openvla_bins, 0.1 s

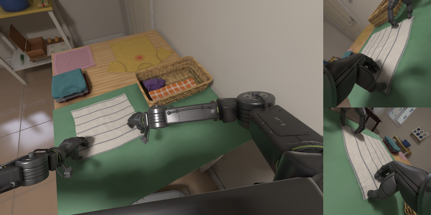R -113 97 661, -7 54 84, -86 -45 23, 38, tips 13 13 105, 18 64 105, 4 64 105, -10 64 102, -23 65 92. L -326 180 603, 1 52 86, -17 84 -51, 37, tips 13 -14 105, 18 -64 105, 3 -63 105, -10 -64 102, -23 -66 92. Base. Head -8 55. Camera 1412, 0 -57 -82

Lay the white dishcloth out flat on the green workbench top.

128 127 127 128 128 128 123 128 129 128 128 128 128 128 128 128 128 128 128 128 128 128 128 127 127 128 128 128 121 128 128 128 128 128 128 128 128 128 128 128 128 128 128 128 128 128 128 128 128
